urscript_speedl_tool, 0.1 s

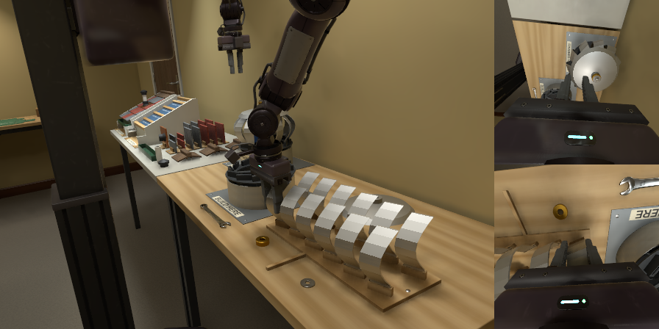R 34 349 808, 4 100 4, -46 -2 89, 34. L -44 51 1394, 0 100 -1, 89 0 46, 22. Base. Camera 1183, -2 29 96, 100 8 0

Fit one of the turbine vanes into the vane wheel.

speedl(in_tool([-0.002, 0.001, -0.027, 0.00, 0.00, 0.00]), a=5) # right
rq_move(205) # right
speedl(in_tool([0.000, 0.000, 0.000, 0.00, 0.00, 0.00]), a=5) # left
rq_move(205) # left
set_base([0.000, 0.000, 0.00])
